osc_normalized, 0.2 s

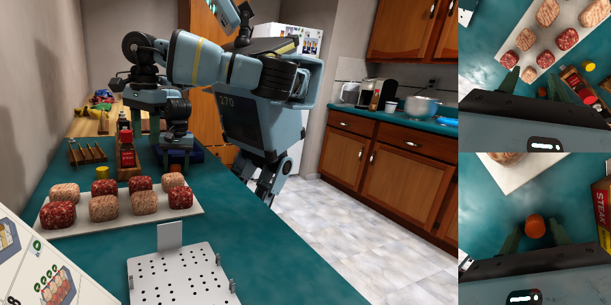R 427 83 26, 2 -1 -100, 85 -52 2, 58. L 584 213 191, 0 -1 -100, 26 -97 1, 58. Base. Camera 826 826 378, -62 -72 -32, -77 63 7

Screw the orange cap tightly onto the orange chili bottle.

[0.000, -0.003, -0.016, 0.012, 0.002, 0.012, 0.43, 0.000, 0.000, 0.000, 0.000, 0.000, 0.000, -0.06, 0.000, 0.000, 0.000]
